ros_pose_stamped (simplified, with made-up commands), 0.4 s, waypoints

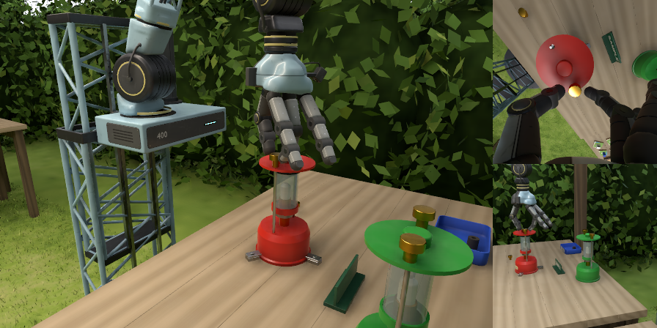R 562 -117 251, -1 0 -100, 85 -53 -1, 35, tips 0 -30 176, 30 125 157, 0 28 178, -30 122 160. Camera 876 -686 426, -53 79 -31, 83 56 0
pose: {position: {x: 0.5622, y: -0.1168, z: 0.2505}, orientation: {x: -0.875, y: -0.484, z: 0.005, w: 0.003}}
gripper: {position: 0.0351}
thumb: {thumb_x: 0.0000, thumb_y: -0.0304, thumb_z: 0.1761}
index: {index_x: 0.0303, index_y: 0.1245, index_z: 0.1568}
middle: {middle_x: 0.0000, middle_y: 0.0279, middle_z: 0.1781}
ring: {ring_x: -0.0303, ring_y: 0.1217, ring_z: 0.1597}

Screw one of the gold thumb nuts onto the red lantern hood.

pose: {position: {x: 0.5621, y: -0.1167, z: 0.2484}, orientation: {x: -0.651, y: -0.759, z: 0.003, w: 0.003}}
gripper: {position: 0.0348}
thumb: {thumb_x: 0.0000, thumb_y: -0.0307, thumb_z: 0.1755}
index: {index_x: 0.0303, index_y: 0.1237, index_z: 0.1574}
middle: {middle_x: 0.0000, middle_y: 0.0277, middle_z: 0.1781}
ring: {ring_x: -0.0303, ring_y: 0.1249, ring_z: 0.1566}
